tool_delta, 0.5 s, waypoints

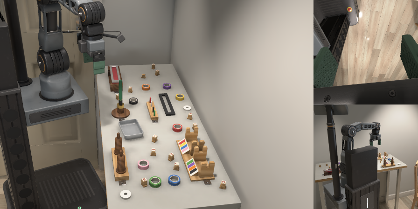R -199 573 1200, 0 100 0, 47 0 -88, 94. Base. Camera 1729, 2 52 85, 100 -5 0

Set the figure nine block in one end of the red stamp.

R530477495500500492458
